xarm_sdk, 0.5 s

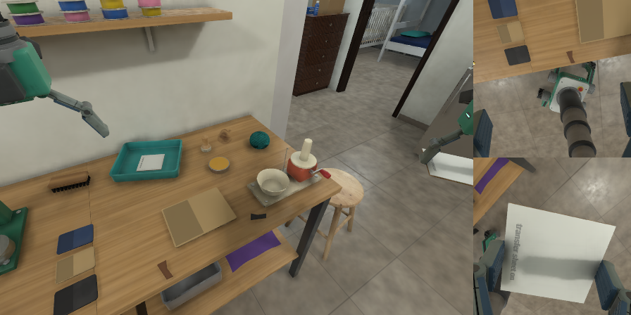R 460 -452 1066, 0 0 -100, -42 -91 0, 89. L 382 268 1174, 0 0 -100, 51 -86 0, 116. Base. Head 0 40. Camera 128 -1 1368, 76 0 -64, 0 -100 0
right.set_servo_cartesian([459.8, -451.8, 1065.8, 180.0, 0.1, -25.1])
right.set_gripper_position(654)
left.set_servo_cartesian([382.4, 268.1, 1173.6, 179.8, 0.1, 30.9])
left.set_gripper_position(847)
base.move(0.0, 0.0, 0.0)
head.move(0.0, 39.9)

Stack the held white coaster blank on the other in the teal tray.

right.set_servo_cartesian([459.5, -452.3, 1065.8, 180.1, 0.0, -25.1])
right.set_gripper_position(444)
left.set_servo_cartesian([382.3, 267.5, 1173.9, 179.9, 0.0, 30.9])
base.move(5.0, 0.0, 8.0)
head.move(-0.1, 40.0)
